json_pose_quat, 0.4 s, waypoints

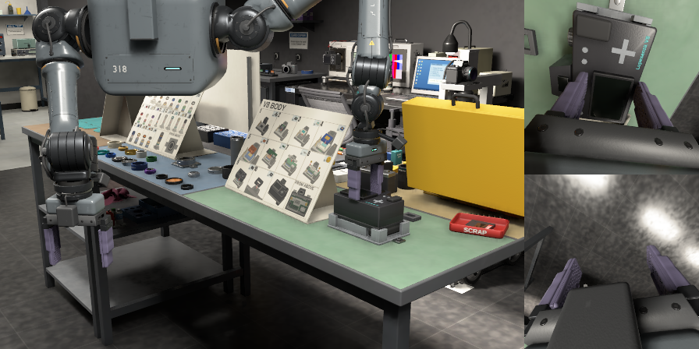R 511 -10 957, 0 0 -100, 0 -100 0, 94. L 100 528 982, 0 0 -100, 72 -70 0, 64. Base. Camera 1501 492 1393, -96 -15 -26, -15 99 -2
{"right": {"position": [0.511, -0.010, 0.957], "rotation": [0.000, 1.000, 0.000, 0.000], "gripper": 0.094}, "left": {"position": [0.100, 0.528, 0.982], "rotation": [0.000, 0.921, 0.390, 0.001], "gripper": 0.064}, "base": [0.000, 0.000, 0.000]}

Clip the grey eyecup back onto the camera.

{"left": {"position": [0.091, 0.539, 1.005], "gripper": 0.060}}
